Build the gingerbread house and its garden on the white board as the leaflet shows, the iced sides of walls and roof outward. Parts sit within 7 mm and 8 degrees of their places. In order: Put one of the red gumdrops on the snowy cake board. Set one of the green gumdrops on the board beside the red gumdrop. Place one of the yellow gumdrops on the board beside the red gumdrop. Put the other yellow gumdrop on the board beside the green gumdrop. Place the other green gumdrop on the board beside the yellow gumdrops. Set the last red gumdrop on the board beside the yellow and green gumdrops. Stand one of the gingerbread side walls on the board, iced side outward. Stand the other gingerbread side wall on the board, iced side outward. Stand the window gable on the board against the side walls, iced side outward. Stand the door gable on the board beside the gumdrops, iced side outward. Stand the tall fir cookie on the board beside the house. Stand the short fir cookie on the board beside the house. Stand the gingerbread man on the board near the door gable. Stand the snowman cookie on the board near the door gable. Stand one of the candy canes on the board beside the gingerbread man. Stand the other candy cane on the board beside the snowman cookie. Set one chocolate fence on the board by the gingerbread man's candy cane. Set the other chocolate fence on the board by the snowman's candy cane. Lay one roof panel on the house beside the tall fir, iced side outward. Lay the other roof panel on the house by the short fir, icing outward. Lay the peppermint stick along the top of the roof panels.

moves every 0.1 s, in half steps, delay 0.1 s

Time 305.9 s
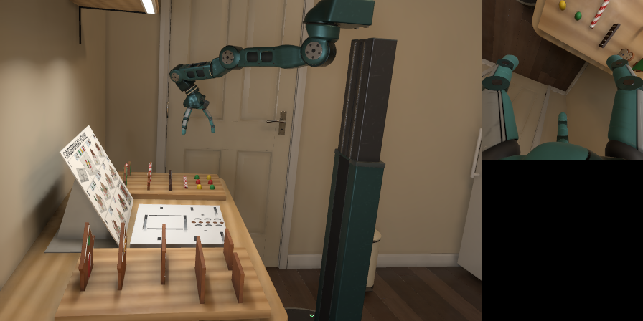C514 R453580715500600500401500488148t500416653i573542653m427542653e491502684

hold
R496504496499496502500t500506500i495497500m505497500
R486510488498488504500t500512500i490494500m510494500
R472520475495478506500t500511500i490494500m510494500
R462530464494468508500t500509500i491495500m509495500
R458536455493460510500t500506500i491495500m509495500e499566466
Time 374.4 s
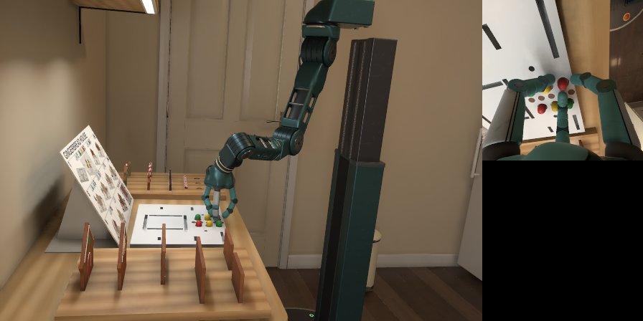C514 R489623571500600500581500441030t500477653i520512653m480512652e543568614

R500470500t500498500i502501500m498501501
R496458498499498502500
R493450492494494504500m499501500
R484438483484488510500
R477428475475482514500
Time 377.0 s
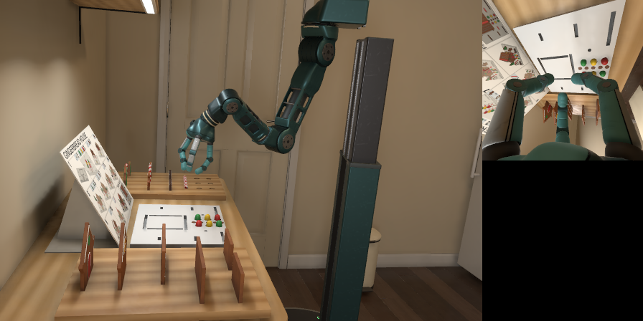C514 R462590588477593471581502441034t500475653i522513653m478513652e536570628

B502500436
B502500431
B502500427
R500500502 B502500424
B502500422
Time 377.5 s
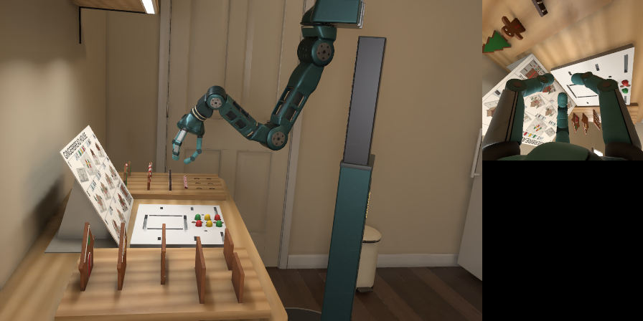C514 R450590623470593478562502422034t500475653i522513653m478513652e532570642

B503500420
B503500418
B503500416
B503500416
B503500416
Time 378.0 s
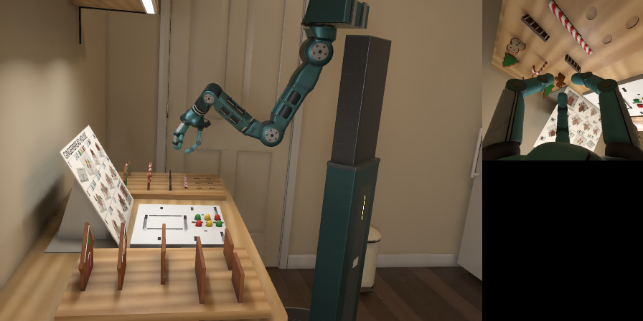C514 R448590667465593488535501406034t500475653i522513653m478513652e532570659

B503500416
B502500417
B502500419
B503500421
B503500424
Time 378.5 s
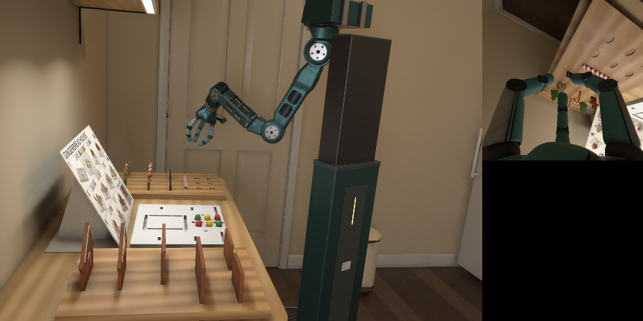C514 R460590709463593500504502400034t500475653i522513653m478513652e537570676

B502500427
B502500431
B503500435
B502500439
B502500444
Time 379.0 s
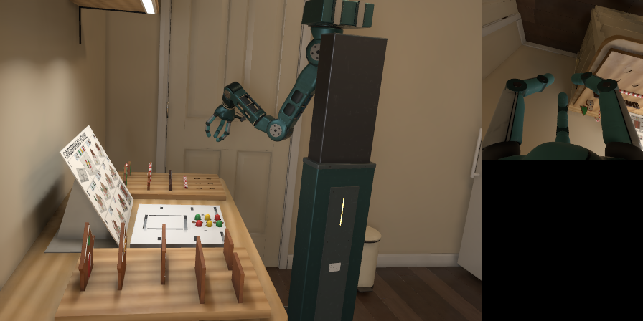C514 R479590739464593509479501402034t500475653i522513653m478513652e545570688

B502500450
R499500497 B502500456
B501500461
B501500467
B501500474
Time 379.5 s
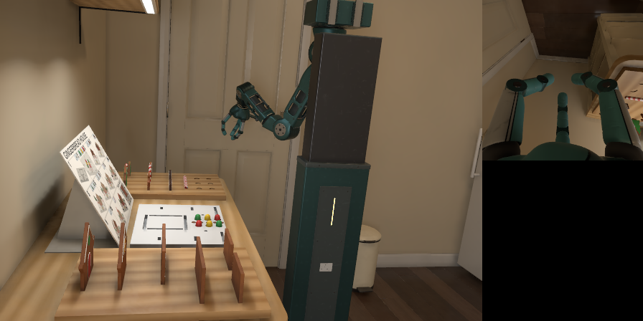C514 R494590756466593515463502407034t500475653i522513653m478513652e551570694

R498500499 B501500481
B500500486
hold
R498498499 B498500499
B493500504
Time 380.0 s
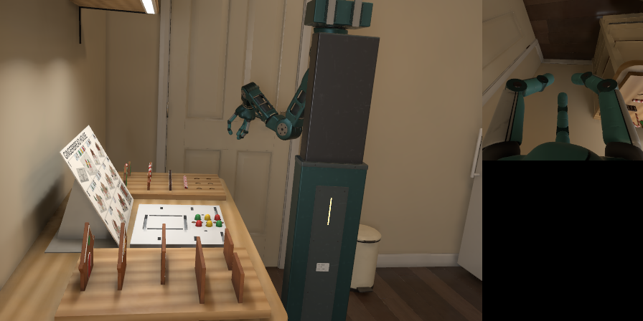C514 R499590759467593517459501409034t500475653i522513653m478513652e553570695

B485500508
B476500512
B469499515
B462499519
B456499520
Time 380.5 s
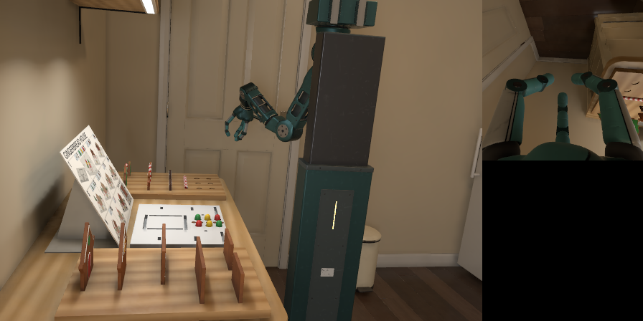C514 R495590741466593515463501407034t500475653i522513653m478513652e552570680

B450499522
R501500498 B444499525
B440498527
B436498528
R500498496 B433498528
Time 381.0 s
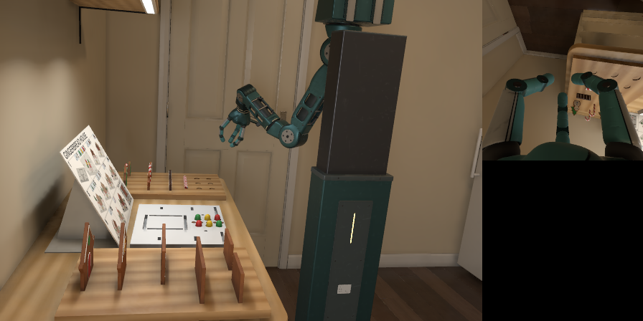C514 R491590702465593512472502404034t500475653i522513653m478513652e554570646

B431498529
B430498531
B430498531
B431498530
B431498530
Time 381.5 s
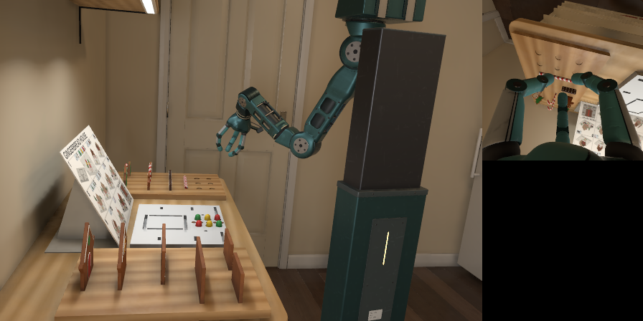C514 R492590652464593508484502401034t500475653i522513653m478513652e560570604

B434498529
B437498528
B441498525
B445498523
B450499521
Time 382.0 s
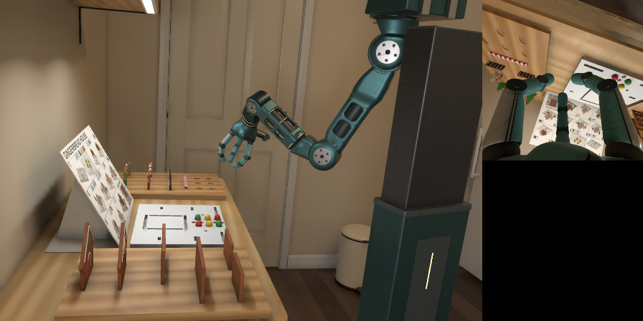C514 R497590609463593504494502400034t500475653i522513653m478513652e570570569

B457499517
B463499516
B471499513
R500502506 B478499509
B485499505
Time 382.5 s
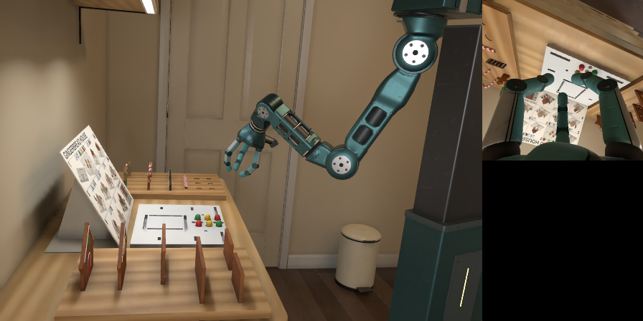C514 R502590585463593502500502400034t500475653i522513653m478513652e577570550

B493500503
B499500504
B503500511
B505500522
R499500498 B507500533
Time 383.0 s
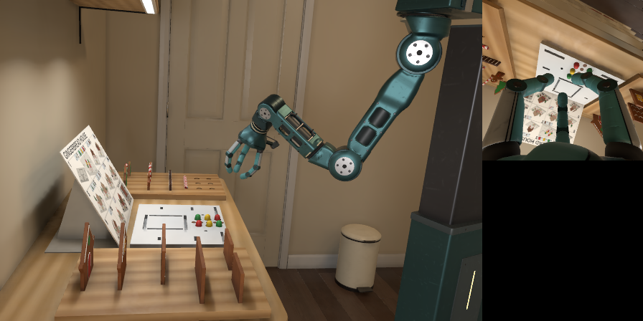C514 R500590582463593500503502400034t500475653i522513653m478513652e577570548

B509500541
R498500497 B511500549
B513500556
B515500563
B516501569
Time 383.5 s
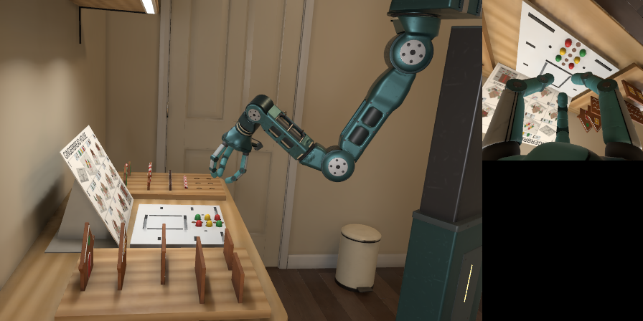C514 R487590563463593493522502402034t500475653i522513653m478513652e569570544

R499500498 B517501575
B518501577
B519501581
R500500500500498500500 B519501583
B519501584
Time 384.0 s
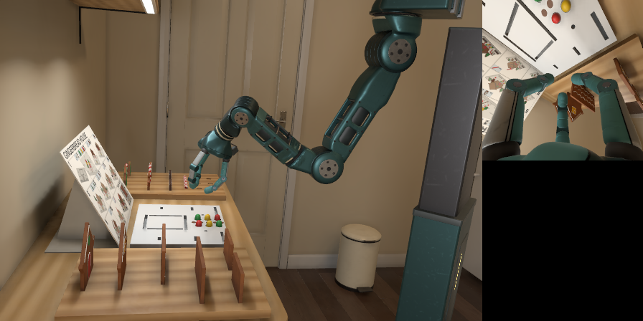C514 R475590530467593483549502413034t500475653i522513653m478513652e558570535

R500500500 B519501583
B519501581
B518501578
B517501575
B516501569
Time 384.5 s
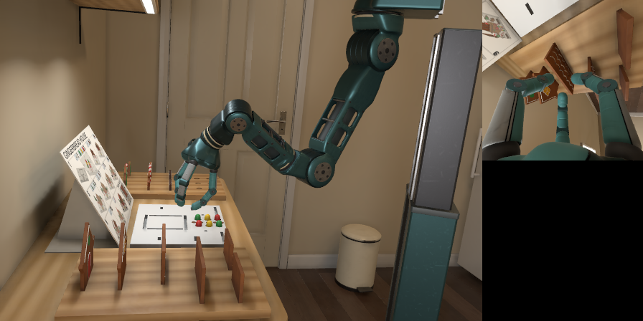C514 R472590494473593474572502431034t500475653i522513653m478513652e550570524

B515501562
B513501555
R500500502 B511501547
B509501537
B506501527
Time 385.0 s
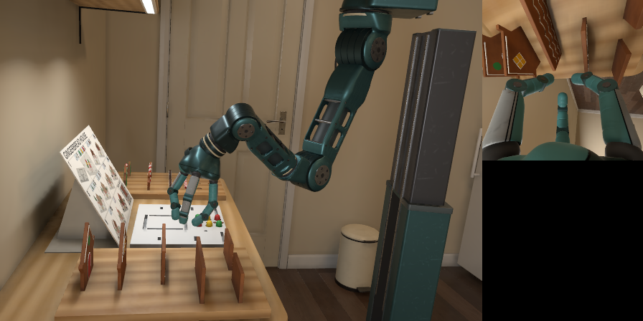C514 R476590471479593470585502447034t500475653i522513653m478513652e547570515

R501498502500502500500 B504501517
R501498504 B502500508
hold
hold
R513504500502492501500 B500500500
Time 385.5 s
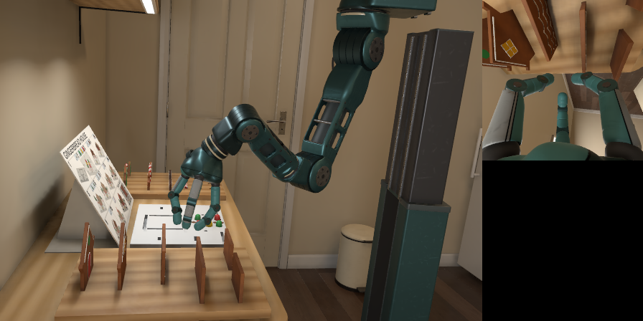C514 R477590467480593469586502449034t500475653i522513653m478513652e547570514

R527510500503484499500
R546516502504472499500
R562520503506462500500
R572526505506456500500
R574530505509454499500
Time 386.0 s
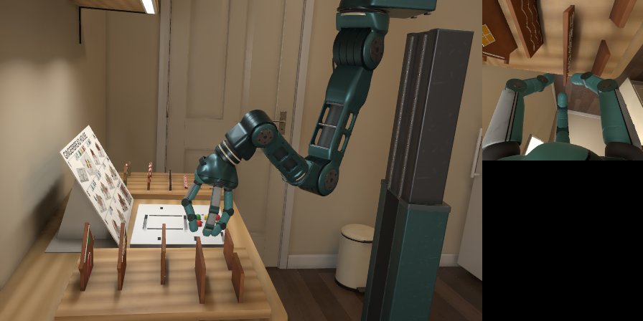C514 R491595468489594469597503475034t500475653i522513653m478513652e556574520

R568532505509454499500
R558532504506458500500
R546530502504466499500
R535526503504474499500
R522520503502482501500
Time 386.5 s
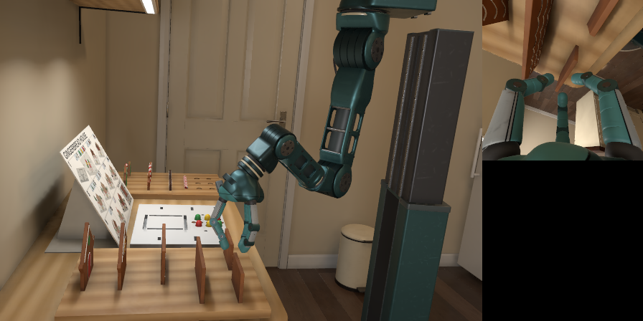C514 R506603469499596473599504511034t500475653i522513653m478513652e565577529

R513512500500490500500
R506506500
hold
hold
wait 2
R496512494502498501500
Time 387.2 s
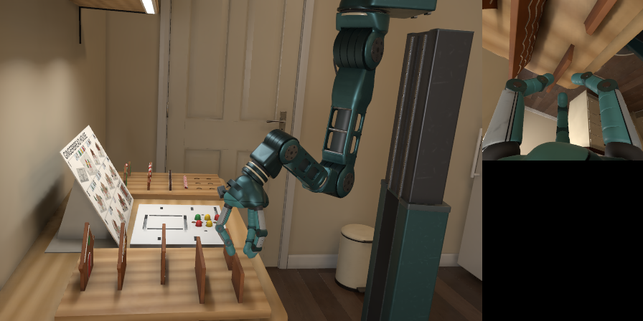C514 R508605469501596474599504515034t500475653i522513653m478513652e567577530

R494524487
R496532486
R499536489
R501534492
R502526494500500500500
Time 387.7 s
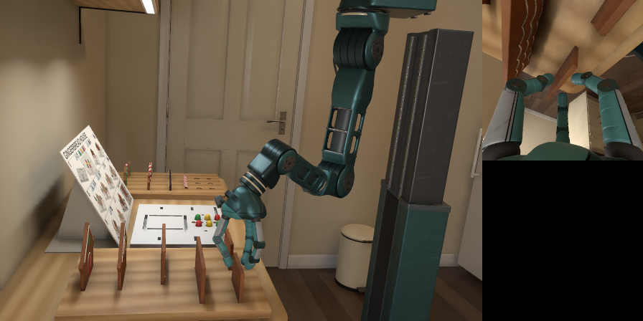C514 R507612466501597475599504516034t500475653i522513653m478513652e567577530

R501518496
R501512498
hold
hold
Rt500504500i497498500m502499500
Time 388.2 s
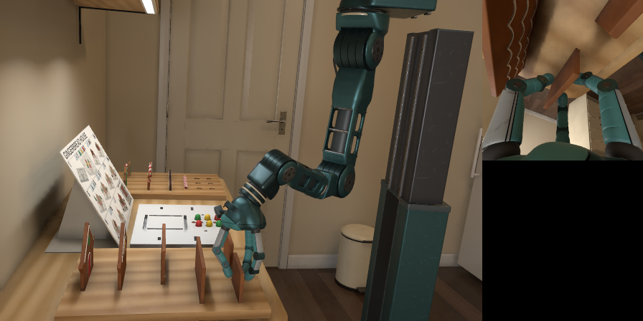C514 R507616466501597475599504516034t500475653i522513653m478513652e567577530

Rt500506500i495497500m504498500
Rt500506500m504498500
Rt500506500i495497500m504498500
Rt500506500i495497500m504498500
Rt500506500i495497500m504498500
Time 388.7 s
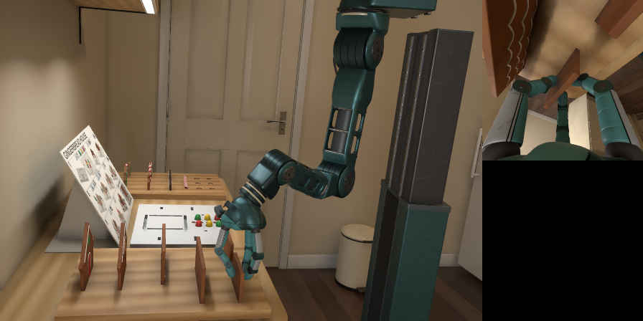C514 R507616466501597475599504516019t500484653i516509653m483510653e567577530

Rt500506500i495497500m504497500
Rt500501499i499499499m505497500
Rm505497500
Rm506497499
Rm506496499
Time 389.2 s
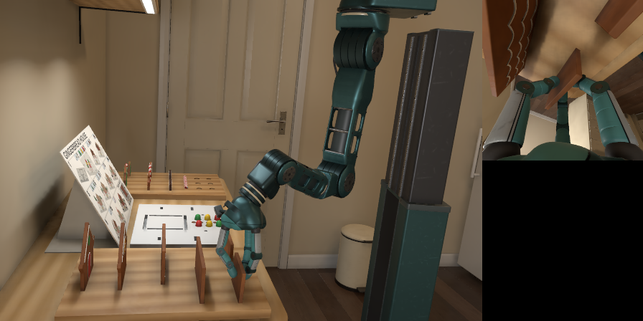C514 R507616466501597475599504516013t500485653i514508652m488507653e567577530

Rm506496499
Rm506496499
Rt500504498i497498499m505497497
Rt500509496i492495496m509495494
Rt500513494i488493493m513492491
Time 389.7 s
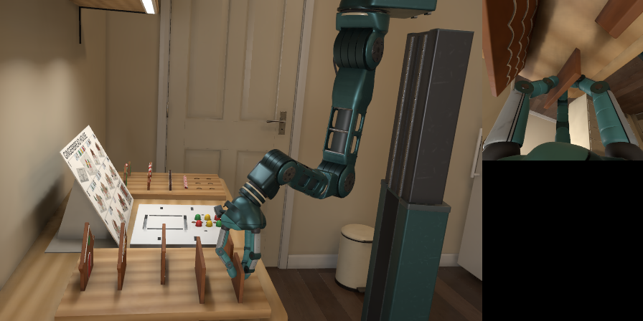C514 R507616466501597474599504517009t500485653i511506651m491505653e567577530

Rt500513494m513492491
Ri493496496
Rt500512494
Ri494496497m511493493
hold
R501498498i495496497m511492493
R501486498i495496497m510492493
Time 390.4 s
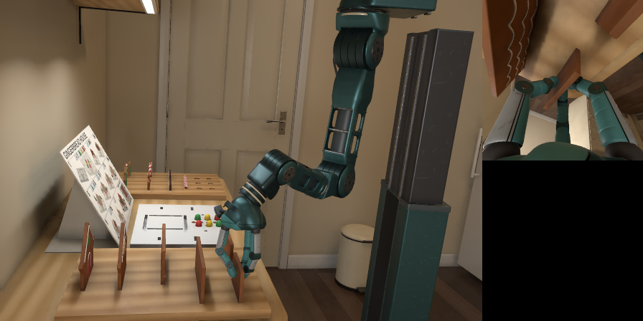C514 R507616465501597475599504516005t500485653i508505650m493504652e567577530

R500474500i495495497m510492493
R497466501500502500500t500513494i495495497m510491493
R492460504498506499500i495495497m510491493
R482446509496514501500t500512494i492495495m513493492
R471430518491524503500
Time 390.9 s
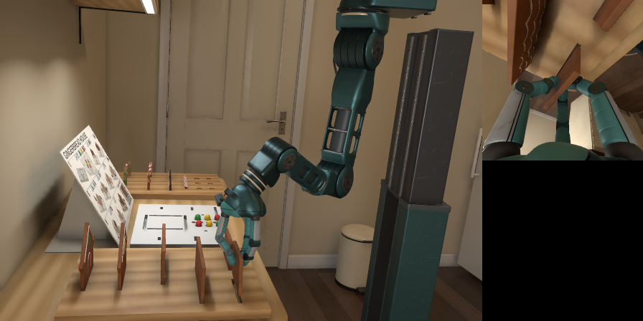C514 R505605466499596473599504511005t500485653i508505650m493504652e565577528

R461420529488532505500
R455418542491538503500
R452428558492544504500
R449444572493548502500
R444462581496548501500
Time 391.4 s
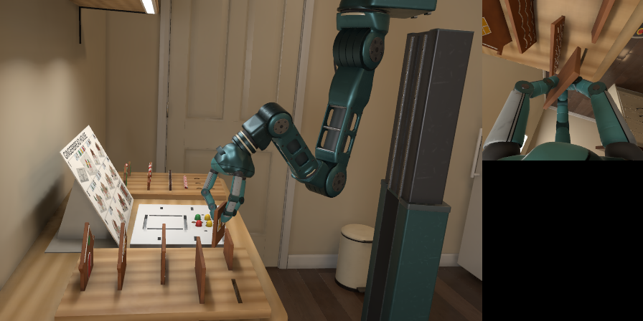C514 R492585479484593467596507473005t500485653i508504650m493504652e558575525

R442478586497548501500
R442492588499550502500
R443502591500550500500
R443512591503548499500
R444518589503546499500
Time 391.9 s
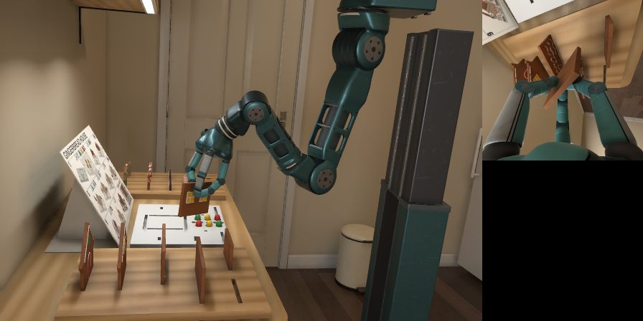C514 R476584504470593476574506432005t500485653i508504650m493504652e552574527

R447528586503544499500
R447538584503544497500
R450546583503544497500
R453552579501542496500
R457554574501540496500
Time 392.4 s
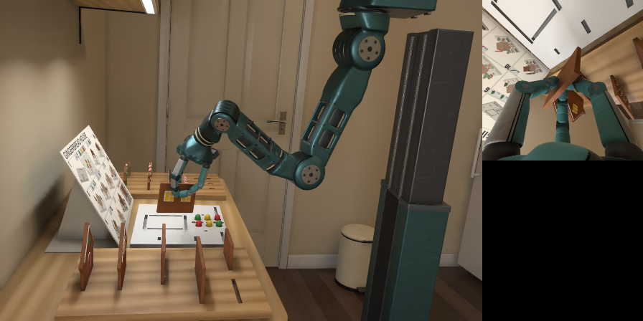C514 R462595528467594491540505409005t500485653i508504650m493504652e545572531

R461552567501536496500
R469544555503530497500
R477536545503522499500
R486524529500514500500
R493514516500510500500
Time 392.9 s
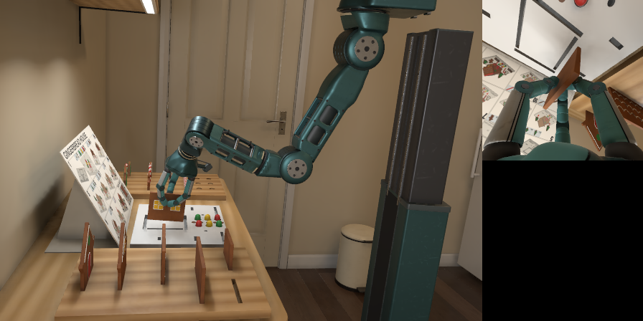C514 R454606542468595499516505401005t500485653i508504650m493504652e538570533

R498504508
hold
R500500500t500513494i494495496m511492493
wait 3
R500502500i494495496m511492492
R500506500503500499500
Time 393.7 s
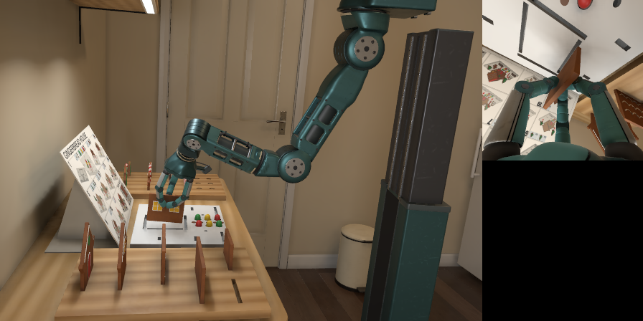C514 R453607543468595500514505401005t500485653i508504650m493504652e538569533

R502510501
R500512500504500499500
R500512500i494495496m511492493
R501510498503498499500i494495496m511492493
R500510500i494495496m511492493
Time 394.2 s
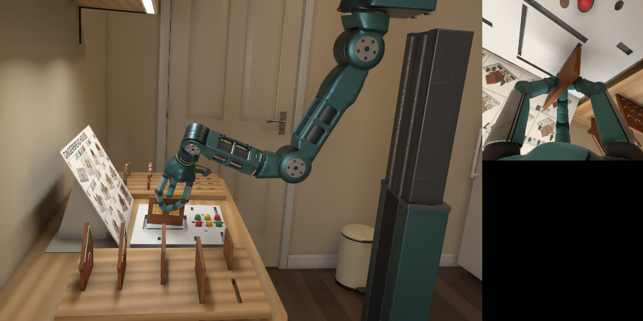C514 R453610543469595503514508401005t500485653i508504650m493504652e538570533

R500510500500500500500i494495496m511492493
R500510500i494495496m511492493
R500510500i494495496m511492493
R504506501i494495496m511492492
R506504502i494495496m511492492
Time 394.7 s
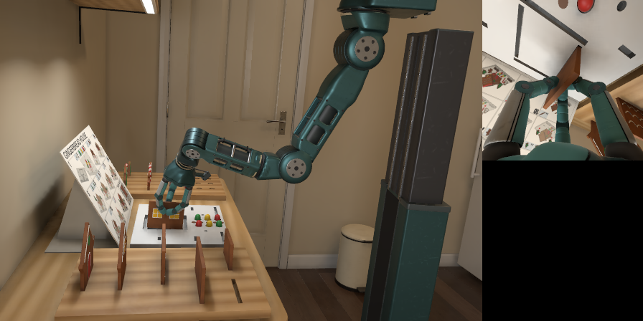C514 R453613543469595503515508401005t500485653i508504650m493504652e539570533

R502506501501500496500i494495496m511492492
R498508499500500494500i494495496m511492493
R494508498501500492500i494495496m511492493
R494508498502500492500i494495496m511492493
R496508499i494495496m511492492
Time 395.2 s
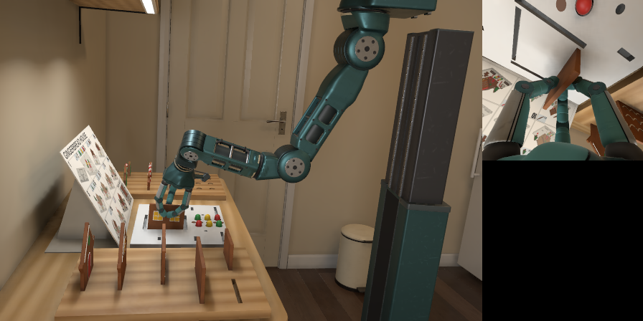C514 R453615543474596504515508401005t500485653i508504650m493504652e536568532

R498508499i494494496m511492492
Ri494494496m511492492
Ri494494496m511492492
Ri495494496m510492492
Ri495494496m510492492
